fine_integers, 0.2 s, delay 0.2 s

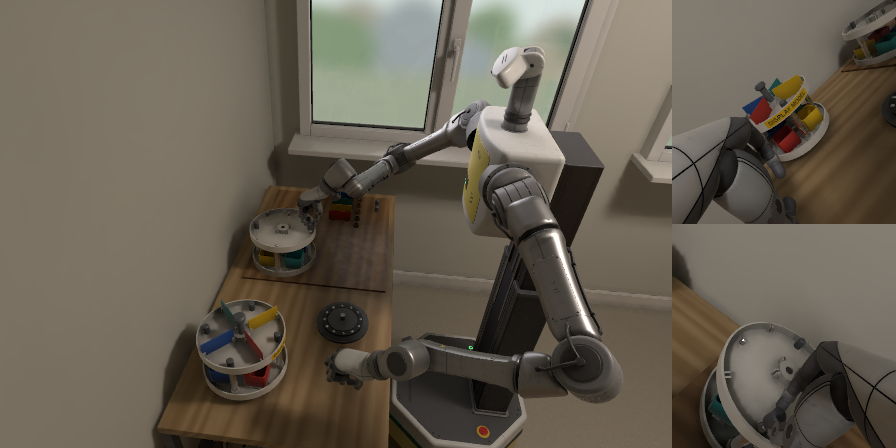R 626 -129 179, 0 0 -100, 100 1 0, 6, tips 16 34 134, 17 64 136, 7 48 68, -11 46 60. L 439 476 150, 20 -5 -98, -94 27 -21, 12, tips 16 -31 122, 18 -72 124, 7 -47 80, -11 -43 71. Base. Camera 394 1145 1129, 9 -80 -59, -99 -12 2
62615,-12934,17871,-22101,-22305,23,599,1584,3404,13406,1721,6408,13557,665,4838,6803,-1106,4648,6017,43948,47594,14969,-18084,23931,-2496,1238,1647,-3087,12181,1781,-7178,12384,656,-4712,7995,-1072,-4339,7118,0,0,0

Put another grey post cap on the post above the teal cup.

62555,-12903,17363,-22200,-22214,-161,0,1662,4578,13071,1887,5338,13226,658,4786,6818,-1104,4652,6010,43979,47632,14931,-18086,23936,-2495,1177,1618,-3011,12184,1776,-7154,12374,640,-4769,7961,-1071,-4315,7102,-12,-2,0
